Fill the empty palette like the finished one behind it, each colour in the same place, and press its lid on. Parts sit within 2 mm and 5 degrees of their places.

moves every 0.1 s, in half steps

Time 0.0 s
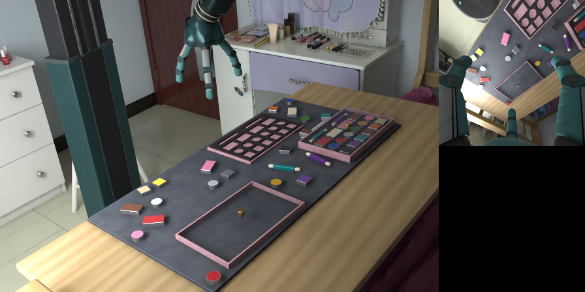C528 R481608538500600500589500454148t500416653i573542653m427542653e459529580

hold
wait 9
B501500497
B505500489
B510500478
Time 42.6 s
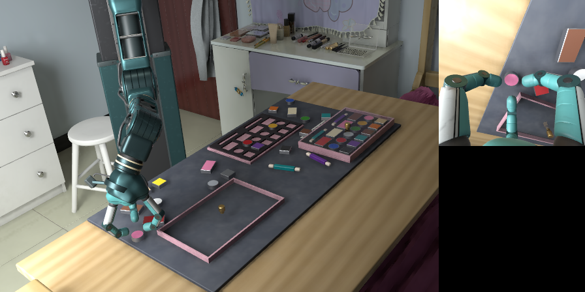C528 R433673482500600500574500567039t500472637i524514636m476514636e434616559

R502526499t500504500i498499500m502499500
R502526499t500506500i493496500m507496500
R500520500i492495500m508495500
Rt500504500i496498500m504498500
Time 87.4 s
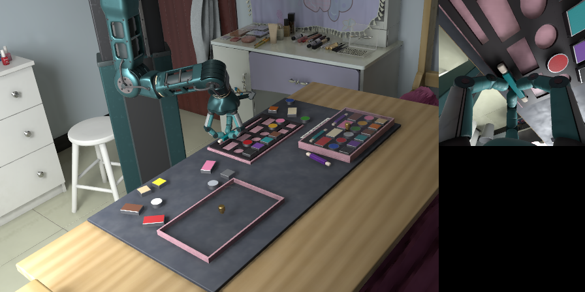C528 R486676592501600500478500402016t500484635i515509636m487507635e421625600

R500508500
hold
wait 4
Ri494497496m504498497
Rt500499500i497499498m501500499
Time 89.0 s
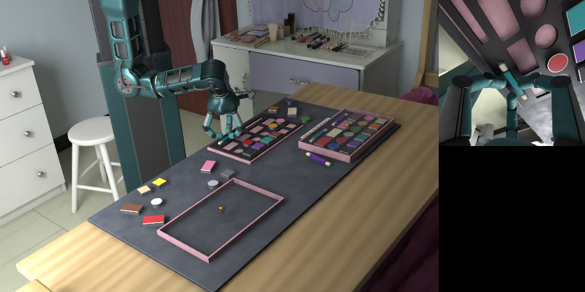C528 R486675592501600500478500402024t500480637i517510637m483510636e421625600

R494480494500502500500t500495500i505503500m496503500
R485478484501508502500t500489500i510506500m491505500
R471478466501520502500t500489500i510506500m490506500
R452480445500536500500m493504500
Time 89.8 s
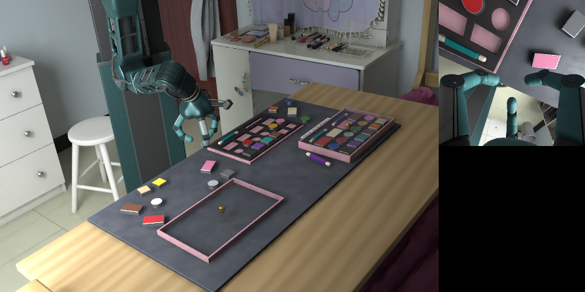C528 R466667570501600501428501430048t500467637i528516637m472516636e417624610

R428498418499566503500
R427498416499568503500
R427500414498568504500
R426504412497566502500
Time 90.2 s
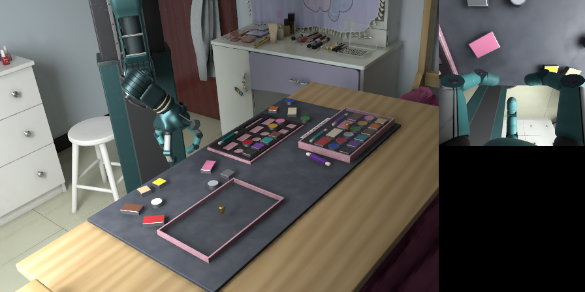C528 R452667554501600501405501468048t500467637i528516637m472516636e425624611

R426506415498564501500
R427508416499560503500
R434512424499550503500
R444514436498536501500
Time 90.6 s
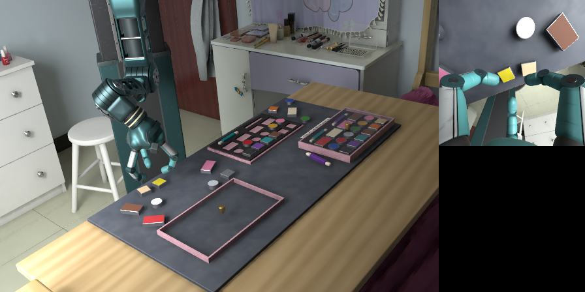C528 R435669535501600501401501515048t500467637i528516637m472516636e428625602

R461516454498522501500
R476516470
R487512484499502503500
R497506495
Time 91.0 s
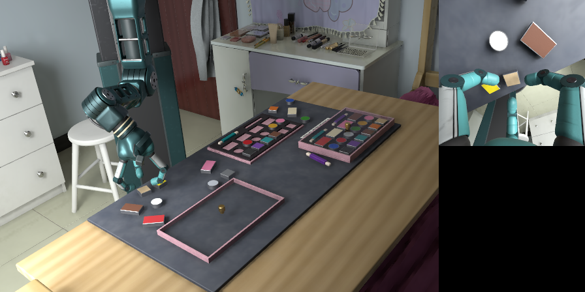C528 R430672529500600501402500522048t500467637i528516637m472516636e427625596

R500502500498500501500
hold
hold
hold
R502514499500498500500
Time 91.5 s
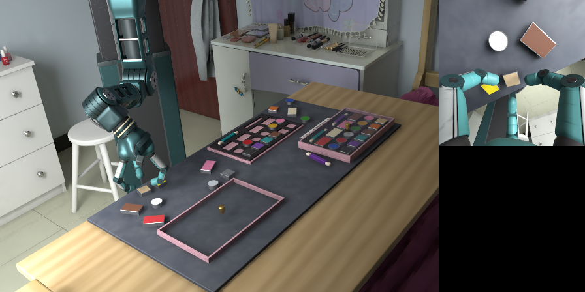C528 R430672529500600500402500522048t500467637i528516637m472516636e427625597

R502526499t500503500i498499500m502499500
R501526502500498500500t500508500i493496500m507496500
R498520501t500511500i490494500m510494500
R498510501t500506500i491495500m509495500
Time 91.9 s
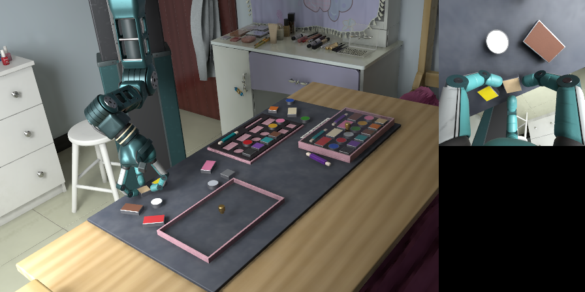C528 R430678529500600500402500520035t500475637i522513637m478513637e427625597

R500502500t500498500m504497500
Rt500500498i497498497m502499498
Rt500504497i494497495m505497496
Rt500507496i492495494m507496494
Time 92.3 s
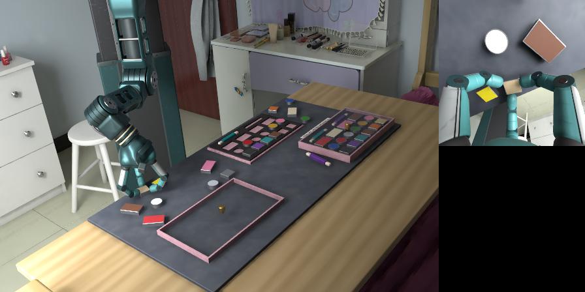C528 R430678529500600500402500520031t500475636i520512637m480512636e427625597

Rt500507497m508495495
hold
Rm508495495
Ri492494495m508495495
hold
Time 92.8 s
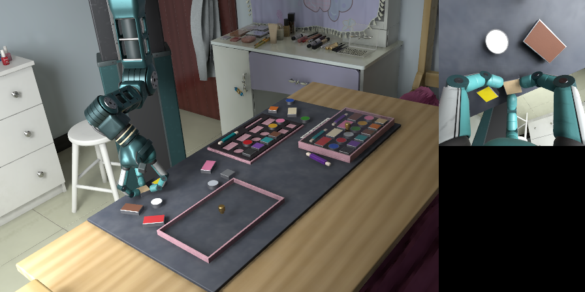C528 R430678529500600500402500520031t500475636i520512637m480512636e427625597

R500494500
R500486500
R500478500
R500474500
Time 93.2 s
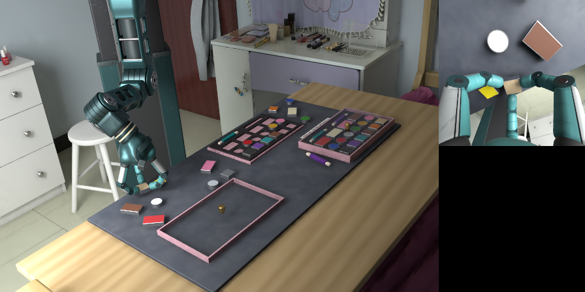C528 R430675529500600500402500520031t500475636i520512637m480511636e427625597

R500478500
R500486500i492494495m508494495
Ri492494495m507494495
Ri492494495m507494495
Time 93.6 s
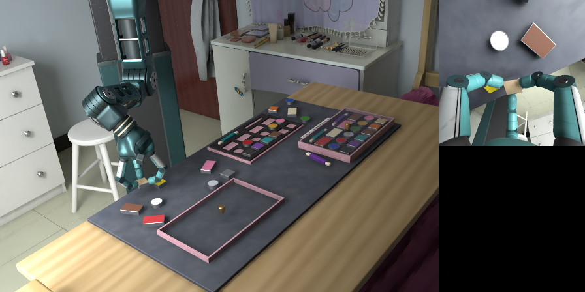C528 R430672529500600500402500521031t500475636i520512637m480511636e427625596

Ri492494495m507494495
Ri492494495m507494495
R503498501i492493495m507494495
R514492510500496500500i492493495m507494495
R529486522500490500500i492493495m507494495
R553486537502478499500i492493494m507494495
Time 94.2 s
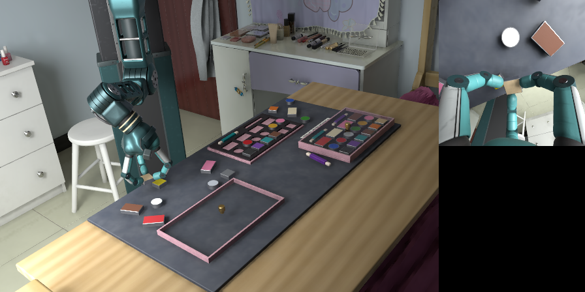C528 R435670532500600500401500515031t500475636i520512637m480511636e427625598

R573486550502466499500i492493494m507493495
R586488563502454499500i492493494m507493495
R594492568502448499500i492493494m507493495
R597494568502446499500i492493494m507493495
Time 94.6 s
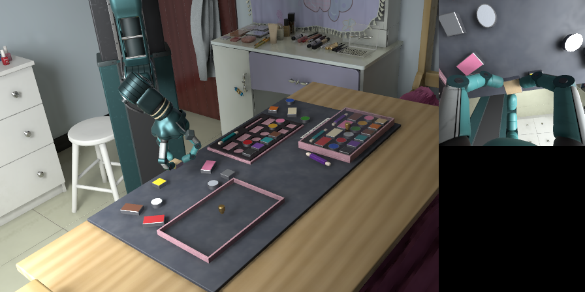C528 R454667546499600501402500480031t500475636i520512637m480511636e426625605

R598494570503444498500i492493494m507493495
R597496568503444498500i493493494m507493495
R599498567502444496500i493493494m507493495
R600498569504442495500i493493494m507493495
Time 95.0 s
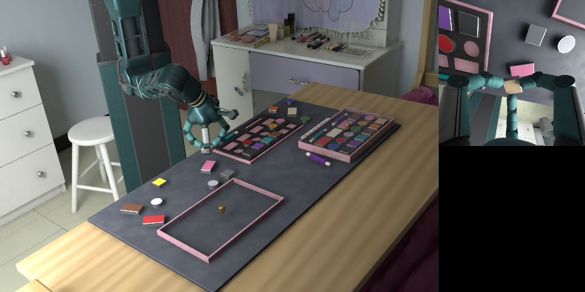C528 R476667561499600502420501441031t500475637i520512636m480511636e424625602

R598498570505444497500i493493494m507493495
R600500569503444498500i493493495m507493495
R600502569502444496500i493493495m506493495
R600502569504446495500i493493495m506493495
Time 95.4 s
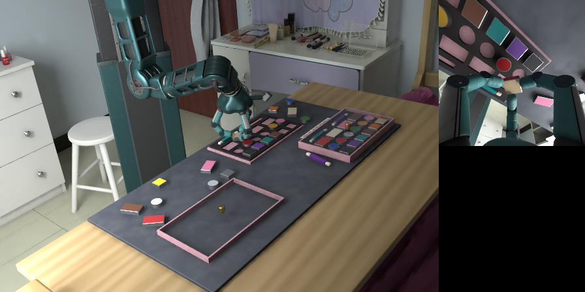C528 R494667575499600503447502415031t500475637i520512636m480511636e432625594

R600502569504446495500i493493495m506493495
R600504569504448495500i493493495m506493495
R600508569502450496500i493493495m506493495
R599510567502454496500i493493495m506493495
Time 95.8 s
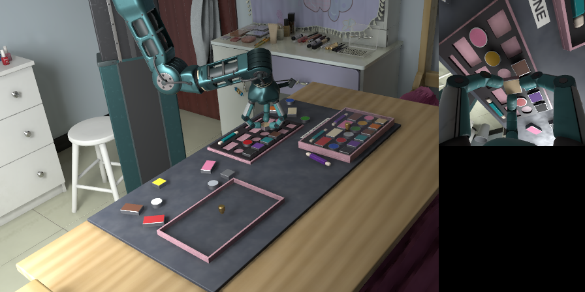C528 R519668592500600504489504401031t500475637i520512636m480511636e451621590

R594510563502460496500i493493495m506493495
R577514553502472496500i494493495m506493495
R561516542502482496500i494493495m506493495
R539516527i494493495m506493495
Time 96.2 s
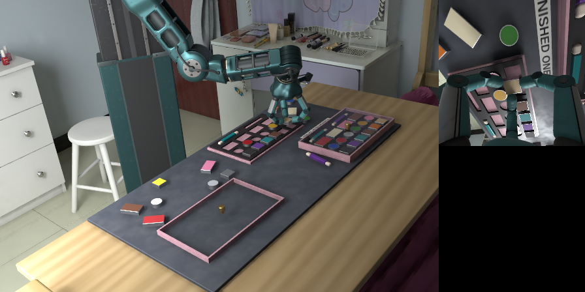C528 R533671602500600505507505400031t500475637i520512636m480511636e469614591

R521516515502498499500i494493495m506493495
R509512506i494492495m506493495
R503506501i494492495m506493495
R502502499i494492495m506493495
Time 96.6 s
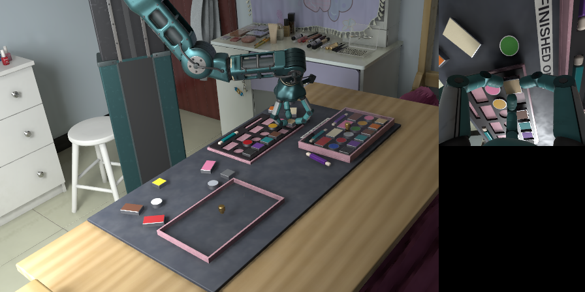C528 R536674604500600506508506401031t500475637i520512636m480511636e472612592

Ri494492495m506493495
Ri494492495m506493495
Ri494492495m506493495
Ri494492495m505493495
Ri494492495m505492495
Ri494492495m505492495
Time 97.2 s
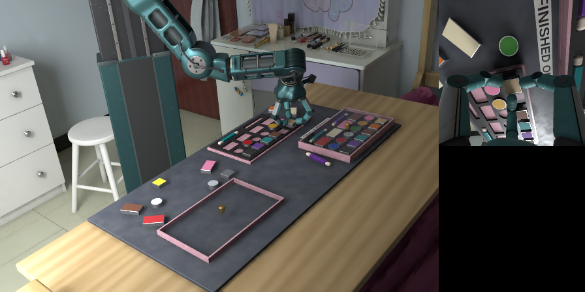C528 R536674604501600506508506401031t500475637i520511636m480511636e472612592

Ri495492496m505493496
Ri495492496m505493496
Ri495492496m505493496
R500500500501498502500i495492496m505493496
R500504500i495492496m504492496
R499506498i495492496m504492496
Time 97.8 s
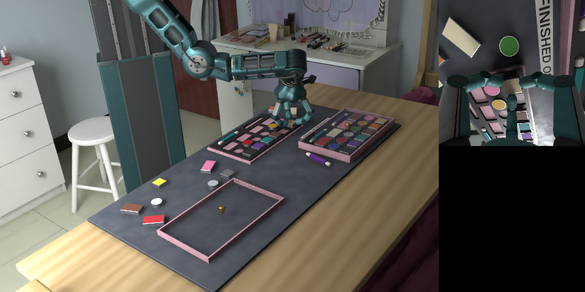C528 R536675604500600506509506401031t500475637i520511636m480511636e473612591

R499506498i495492496m504493496
Ri495492496m504493496
Rt500507495i495492496m504493496
Ri495492496m504493496
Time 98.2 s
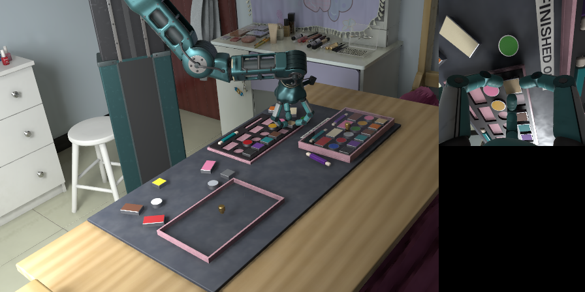C528 R536675604500600506509506401031t500474637i520511636m480511636e473612591

Ri495492496m504493496
Rt500507496i495492496m504493497
Ri495492496m504493497
Ri495492496m504493497
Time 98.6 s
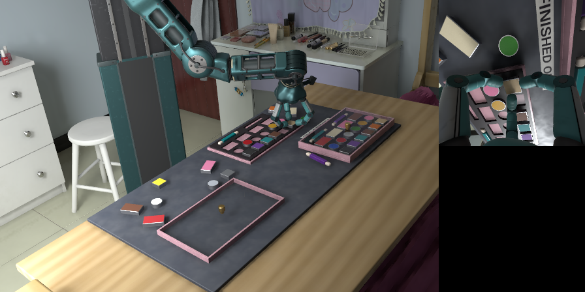C528 R536675604500600506509506401031t500474637i520511636m480511636e473612591

Rt500506497i496495497m503495497
Rt500502499i499498499m501498499
R500500500500502500500t500499500i501500500m499500500
Rt500498500i501501500m499501500
Rt500497500i502501500m498501500
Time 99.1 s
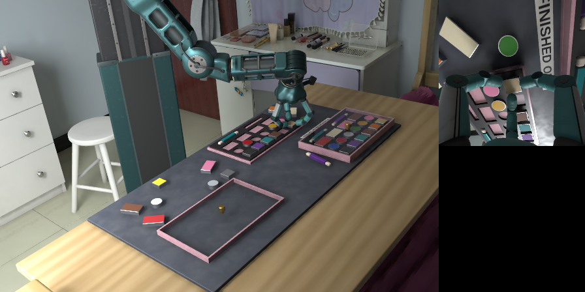C528 R536675604500600506508506401032t500474637i520512636m480512636e473612591

Ri504502500m496502500
hold
hold
R500498500
